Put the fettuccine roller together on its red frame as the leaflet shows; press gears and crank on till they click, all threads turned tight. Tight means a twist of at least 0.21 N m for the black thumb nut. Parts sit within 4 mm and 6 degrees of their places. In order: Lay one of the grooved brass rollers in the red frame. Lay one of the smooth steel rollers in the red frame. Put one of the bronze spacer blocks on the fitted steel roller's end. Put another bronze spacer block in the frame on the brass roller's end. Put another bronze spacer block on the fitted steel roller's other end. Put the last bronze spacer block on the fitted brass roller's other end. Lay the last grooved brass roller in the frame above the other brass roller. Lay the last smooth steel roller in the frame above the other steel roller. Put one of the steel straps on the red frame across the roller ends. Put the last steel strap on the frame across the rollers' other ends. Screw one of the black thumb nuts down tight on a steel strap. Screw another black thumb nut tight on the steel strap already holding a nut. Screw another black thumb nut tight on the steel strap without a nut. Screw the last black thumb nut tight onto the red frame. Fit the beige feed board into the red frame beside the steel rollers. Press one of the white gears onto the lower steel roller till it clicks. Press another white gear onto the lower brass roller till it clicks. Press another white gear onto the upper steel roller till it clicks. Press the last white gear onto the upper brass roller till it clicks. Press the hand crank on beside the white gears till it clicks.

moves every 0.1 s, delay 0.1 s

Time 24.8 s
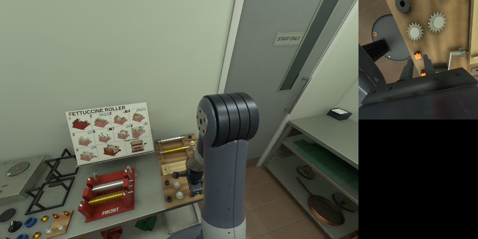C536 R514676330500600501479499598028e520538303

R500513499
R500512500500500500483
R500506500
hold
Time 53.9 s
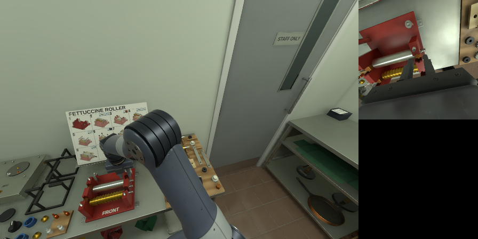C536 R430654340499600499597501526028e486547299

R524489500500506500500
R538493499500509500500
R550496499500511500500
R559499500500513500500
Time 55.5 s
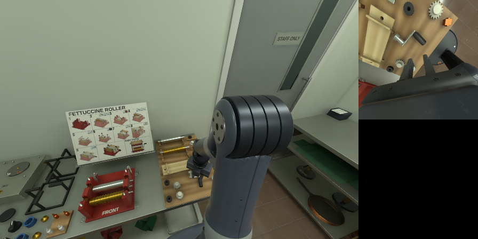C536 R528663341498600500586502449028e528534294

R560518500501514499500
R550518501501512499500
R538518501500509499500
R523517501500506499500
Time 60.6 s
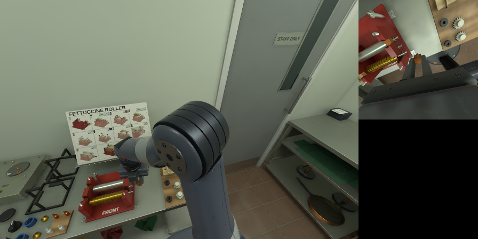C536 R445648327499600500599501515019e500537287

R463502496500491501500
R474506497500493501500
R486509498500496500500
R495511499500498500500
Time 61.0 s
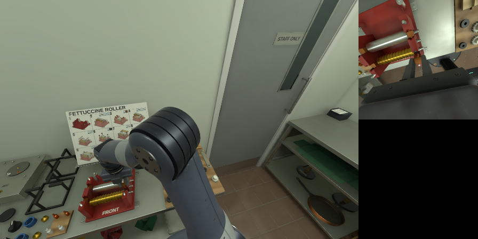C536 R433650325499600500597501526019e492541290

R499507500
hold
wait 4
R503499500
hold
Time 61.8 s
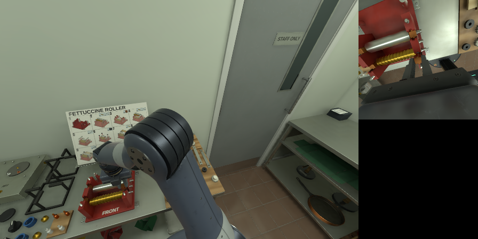C536 R432652325499600500597501526019e490542290

hold
hold
hold
R501501499499500500500
R501503499
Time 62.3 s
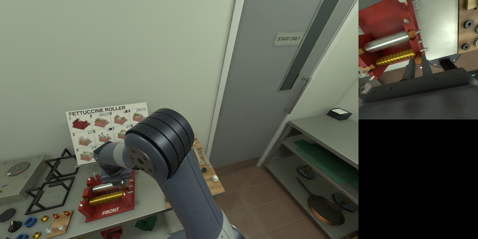C536 R433652325499600500597501526019e490542290

R502504500
R502504500
R501504500
R501504500
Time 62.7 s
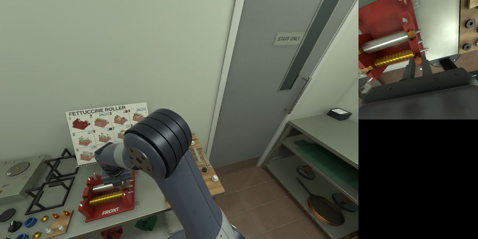C536 R433654325499600499597501526019e489542291

R501504500
R501504499
R501504499
R502504500
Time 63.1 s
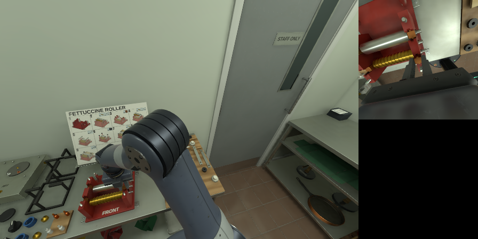C536 R433657325499600499597501526019e488543292

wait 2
R501499500
hold
R501499500500500500510
R501499500500500500508
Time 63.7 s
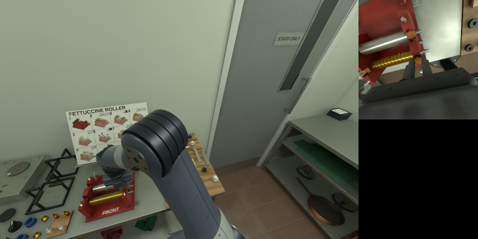C536 R433657325499600499597501526019e488543292

hold
hold
R502498500
R502492500500499500500
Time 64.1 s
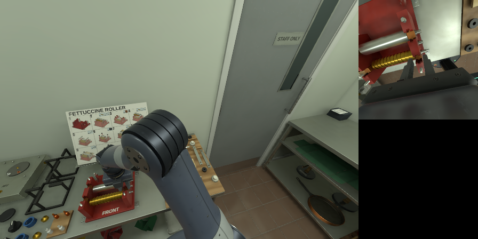C536 R433657325499600499597501526027e488543292

R503486502500497500500
R508485509500493500500
R515487518500489500517
R523491530500483500500
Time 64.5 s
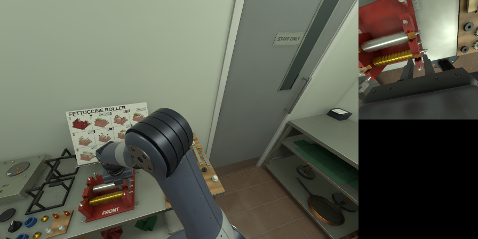C536 R435652328499600499594501533027e492541292

R530496540500478500500
R535500547500474500500
R538503550500471500500
R539505552501470500500
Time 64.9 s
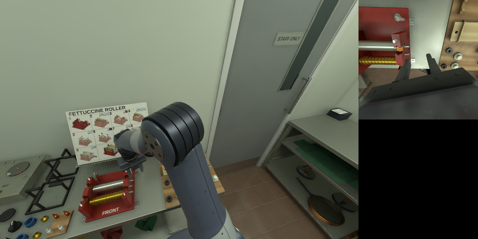C536 R448651346499600499577501563044e497542300

R538507552501471500500
R538509552501471500500
R539511552500470500500
R538512551500470500500
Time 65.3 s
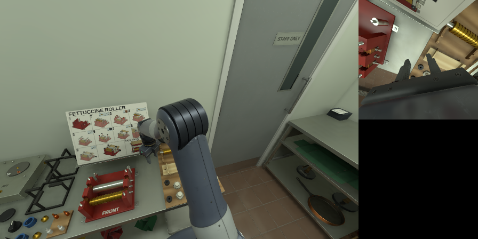C536 R464654370499600500543500590044e502547313

R537513550501470500500
R537516549501471500500
R535518546501473500500
R529519539501476500500
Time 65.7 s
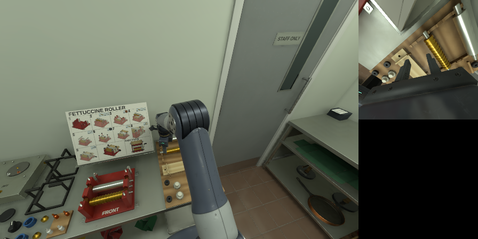C536 R480661391499600500500500600044e507557327

R521518529501481500500
R512517516501487500500
R506515507501493500500
R502509502501497500500
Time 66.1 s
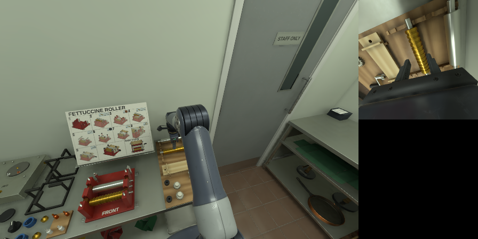C536 R488669402499600500476500597044e509564335

hold
hold
hold
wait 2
R500499498
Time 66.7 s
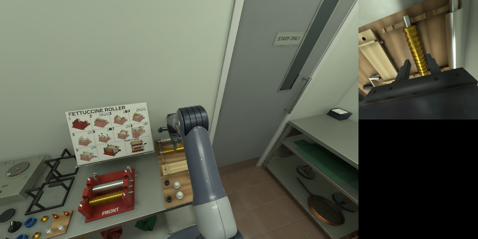C536 R488671403499600501474499597044e509564335

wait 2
R500499499
hold
R500500499
R501506499
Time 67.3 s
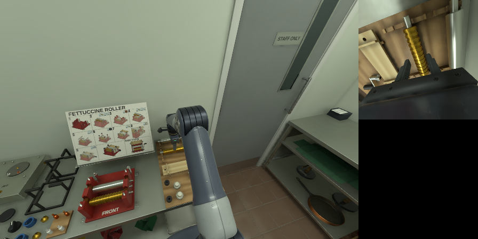C536 R488671403499600501474499597044e508564335

R501513499
R500516499
R500516499
R500514499
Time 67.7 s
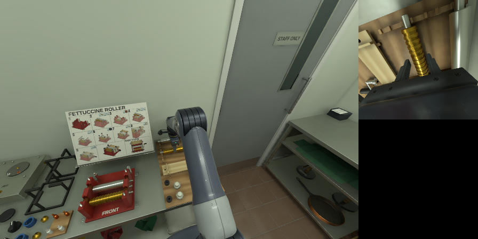C536 R488677403499600501474499597044e508568337

R501513499500499500482
R501507499
R501501499500500500500
hold
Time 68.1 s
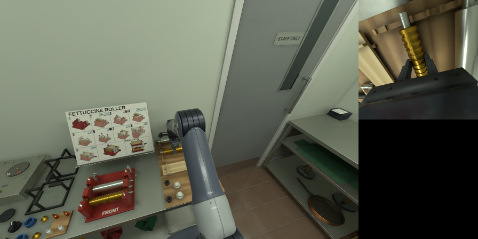C536 R488681403499600501474499596036e507570339

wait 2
R501499499
hold
R500498499
R500492499
R501484498
R502478493
R504476487
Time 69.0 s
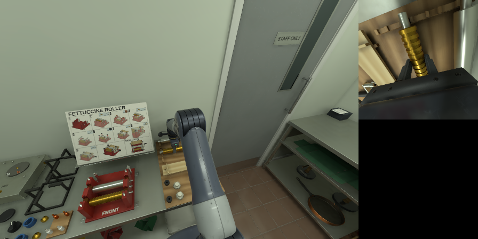C536 R488677402499600500474499596035e508566336

R506477475
R509478464
R509478453
R507477446
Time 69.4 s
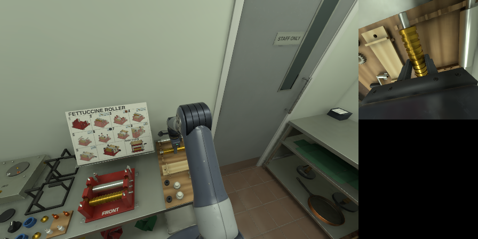C536 R491669390499600501474499596035e511553325

R502478442
R497479443
R487479444
R478480447
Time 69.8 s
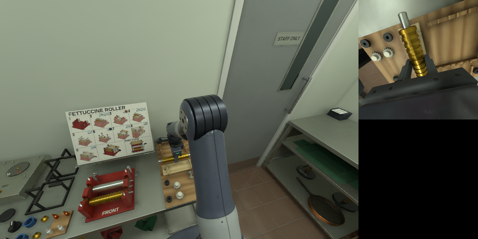C536 R490660366499600501474499596035e512541306

R469482451
R462484456
R455486462
R450487467
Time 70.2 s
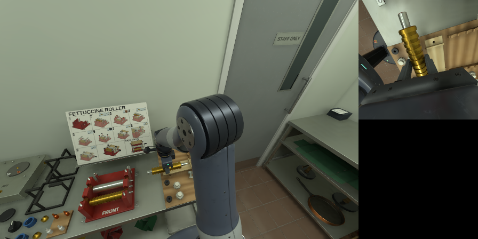C536 R476653345500600501474499596035e510536293

R447489472
R444490474
R443492477
R442493479
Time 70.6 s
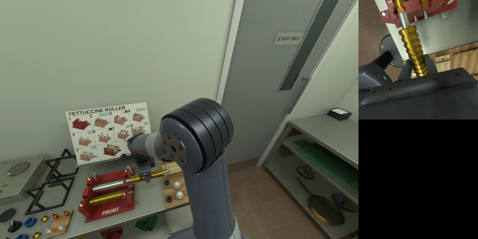C536 R453649333499600500474499596035e501537289

R442495481
R442496482
R445498484
R449500486
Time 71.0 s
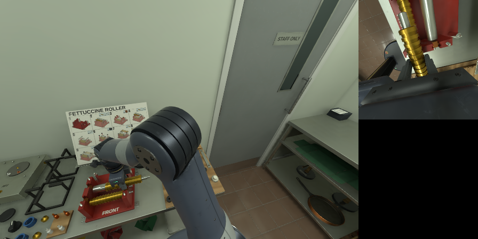C536 R428648324499600500474500596035e488543289

R461503489
R472505492
R484507496
R492508498
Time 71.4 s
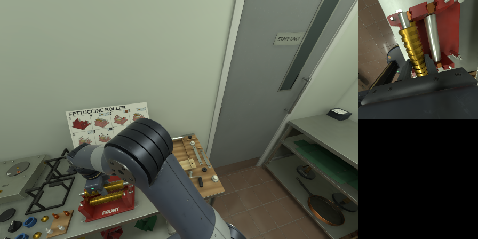C536 R413650320499600500474500596035e479548290

R498505499
hold
hold
hold
